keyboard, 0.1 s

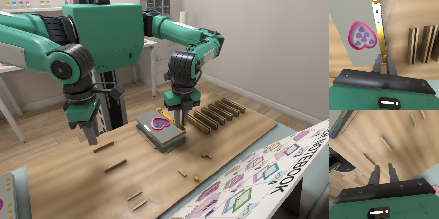R -199 330 365, 0 100 -1, 10 -1 -100, 24. L 55 376 489, 0 100 0, 95 0 33, 14. Base. Camera 449, 0 55 84, 100 0 0

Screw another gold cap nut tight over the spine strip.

L> e12 x13
